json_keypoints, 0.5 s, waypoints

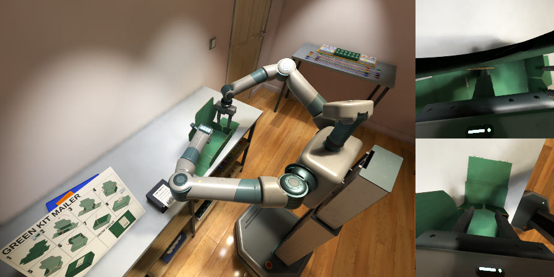R 649 -42 941, 1 0 -100, -97 -25 -1, 63. L 656 146 887, 35 -29 -89, 19 -91 37, 0. Base. Camera 53 751 1845, 46 -50 -73, -71 -71 4
{"right": {"points": [647.5, -43.0, 1061.3, 688.8, -32.0, 941.8, 608.6, -52.8, 940.9]}, "left": {"points": [613.8, 181.2, 993.2, 658.2, 137.2, 890.3, 654.4, 155.4, 882.8]}, "base": [0.0, 0.0, 0.000]}

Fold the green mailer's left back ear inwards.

{"right": {"points": [648.2, -43.0, 1045.6, 689.0, -31.8, 925.5, 607.0, -53.2, 925.6]}, "left": {"points": [553.2, 250.0, 998.4, 582.7, 197.1, 894.4, 578.5, 214.8, 886.1]}, "base": [0.1, 0.0, 0.000]}
